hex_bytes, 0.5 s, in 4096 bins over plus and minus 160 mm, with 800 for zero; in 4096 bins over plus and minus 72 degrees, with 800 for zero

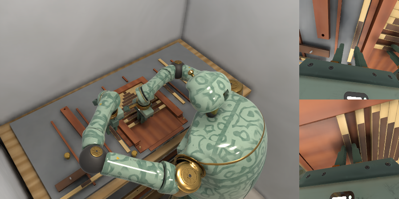R 10 1095 812, -6 100 6, -62 -8 78, 17. L -125 1038 704, -1 100 0, 80 1 60, 30. Base. Camera 1137, 4 76 65, 100 -5 0

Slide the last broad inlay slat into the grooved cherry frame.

7FC8DB80D800800800B55800800800800800800BA2800800800
